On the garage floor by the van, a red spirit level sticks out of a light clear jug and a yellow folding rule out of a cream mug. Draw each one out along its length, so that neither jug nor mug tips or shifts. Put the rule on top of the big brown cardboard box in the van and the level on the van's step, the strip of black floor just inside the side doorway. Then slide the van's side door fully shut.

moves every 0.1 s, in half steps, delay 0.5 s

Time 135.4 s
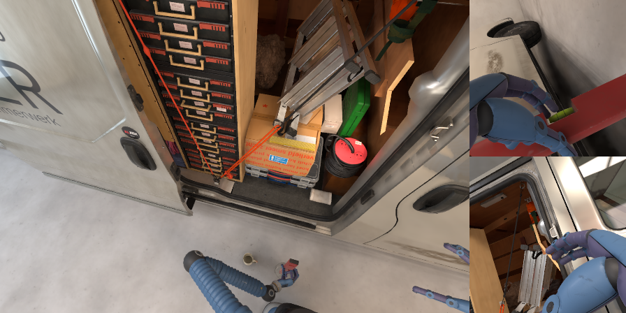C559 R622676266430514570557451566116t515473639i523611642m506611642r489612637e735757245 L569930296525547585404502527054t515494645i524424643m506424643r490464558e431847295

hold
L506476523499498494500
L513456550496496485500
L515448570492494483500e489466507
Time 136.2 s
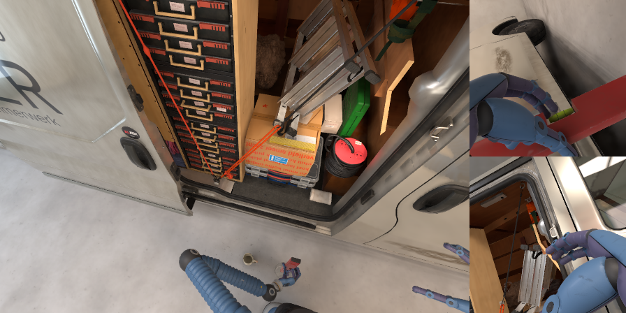C559 R622676266430514570557451566116t515473639i523611642m506611642r489612637e735757245 L569916297525547585404503527054t515494645i524425643m506424643r490464558e428840295

L500454576476482479500e492472501
L494450576474482479500e492470499
L490450573472480481500
L487448569472478481500
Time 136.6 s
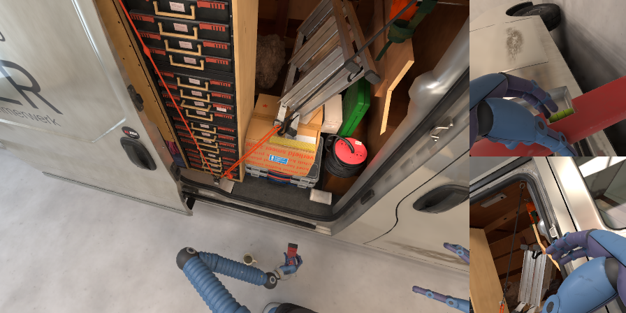C559 R622676266430514570557451566116t515473639i523611642m506611642r489612637e735757246 L572907313526551582404517520054t515494645i524425643m506424643r490464558e425834296

L485444565470478481500
L481442564470478479500
L479440562468476478500e488464497
L475442560468476478500e487464495
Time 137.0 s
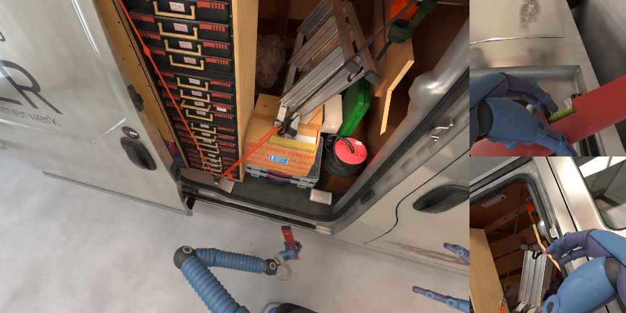C559 R622676266430514570557451566116t515473639i523611642m506611642r489612637e735757245 L572900329524561575406533504054t515494645i524425643m506424643r490464558e423827296

L472442557468476478500e487464493
L470444555468476478500
L468442555468476476500
L468444553470476477500
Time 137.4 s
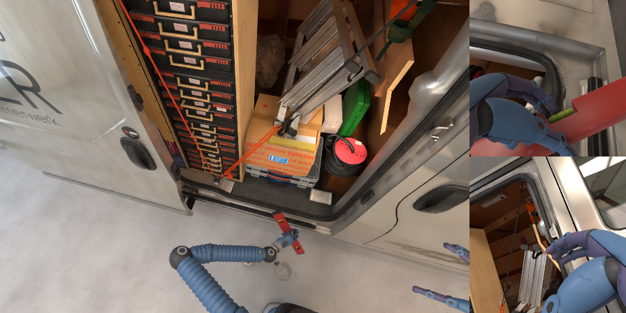C559 R622676266430514570557451566116t515473639i523611642m506611642r489612637e735757246 L569890343523574564412544481054t515494645i524425643m506424643r490464558e420821295

L466446553470476477500
L464450550470478477500
L462452550472480477500
L462458550474480477500e491476491
